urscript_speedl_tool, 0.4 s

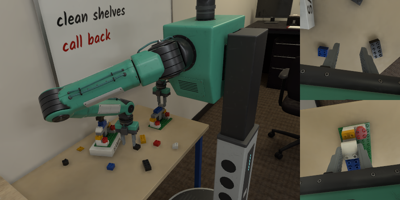R 35 707 1400, 0 100 -1, 83 0 -55, 31. L -154 705 981, 0 100 0, 97 1 -25, 44. Base. Camera 817, -3 43 90, 100 6 0

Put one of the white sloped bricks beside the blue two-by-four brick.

speedl(in_tool([-0.013, 0.001, 0.018, 0.00, 0.00, 0.00]), a=5) # right
rq_move(207) # right
speedl(in_tool([0.000, 0.000, 0.000, 0.00, 0.00, 0.00]), a=5) # left
rq_move(153) # left
set_base([0.000, 0.000, 0.000])
